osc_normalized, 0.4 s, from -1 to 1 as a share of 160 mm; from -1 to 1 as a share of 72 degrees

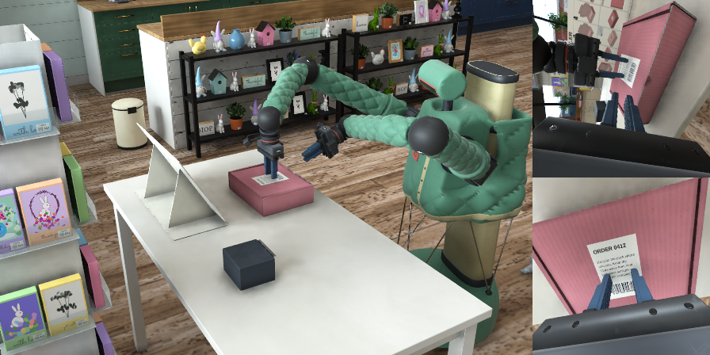R 818 102 88, 0 0 -100, 25 -97 0, 34. L 682 98 134, 90 23 -38, -36 -10 -93, 12. Base. Camera 1307 1930 954, -23 -88 -42, -97 26 -2

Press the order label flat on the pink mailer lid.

[-0.191, -0.045, -0.068, 0.000, 0.000, 0.000, 0.38, -0.009, -0.001, 0.005, 0.000, 0.000, 0.000, 0.78, 0.000, 0.000, 0.000]
